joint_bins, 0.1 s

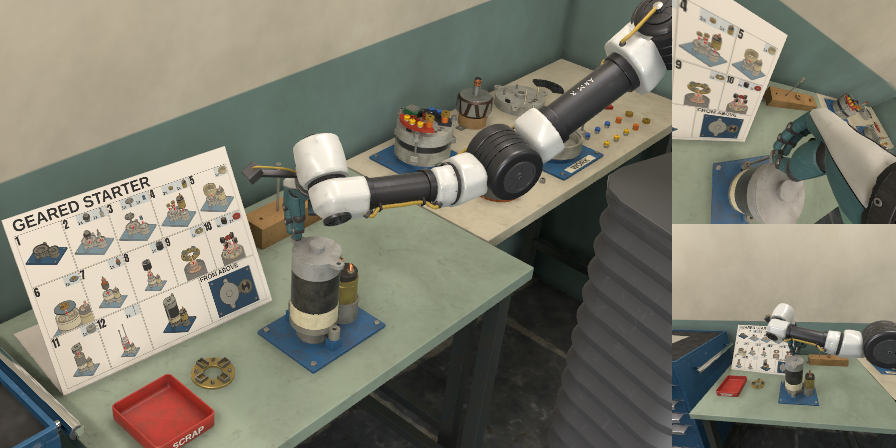R joints 49 7 46 -32 -103 99, 555 -403 206, 0 0 -100, -34 -94 0, 3, tips 15 38 124, 24 56 125, 7 56 125, -10 40 65, -21 39 59. Torso joints 449. Base. Camera 1203 754 1107, -44 -70 -56, -86 50 5

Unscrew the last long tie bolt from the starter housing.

114 130 153 130 139 95 0 128 127 129 128 128 128 128 128 128 128 128 127 129 128 127 128 128 128 128
